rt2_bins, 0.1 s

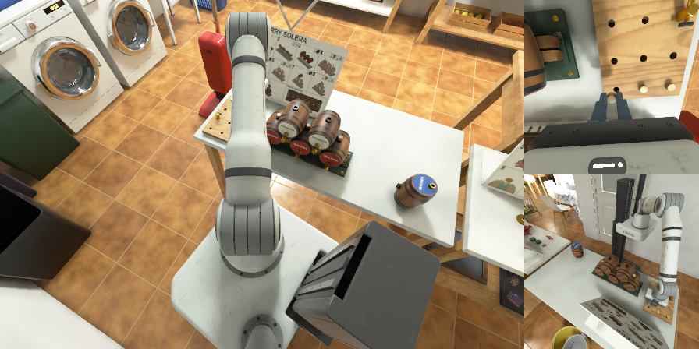R 448 -544 73, 0 0 -100, 99 15 0, 16. Base. Head -55 61. Camera -38 96 833, 28 -40 -87, -82 -57 0

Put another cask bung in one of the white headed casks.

0 115 131 142 128 128 128 255 128 128 128 128 128
